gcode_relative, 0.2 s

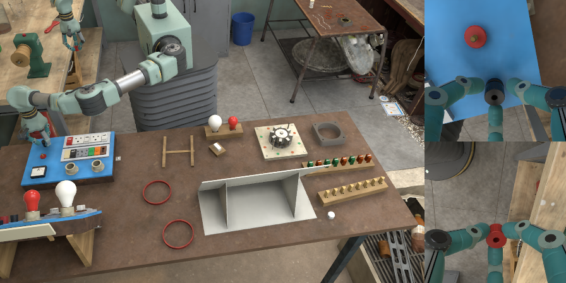R 390 -290 998, 0 1 -100, 79 -61 0, 17, tips 0 -15 146, 14 9 146, -14 8 146. L 627 180 877, 0 0 -100, 100 -5 0, 30, tips 0 23 147, 20 -11 147, -20 -11 147. Base. Camera 378 1334 1903, -28 -62 -73, -91 41 1

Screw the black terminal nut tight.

T1 G91 G1 X0.0 Y0.0 Z0.0 A0.0 B0.0 C0.0 S1.6
T2 G91 G1 X0.2 Y-0.4 Z0.4 A0.0 B0.0 C25.0 S29.4
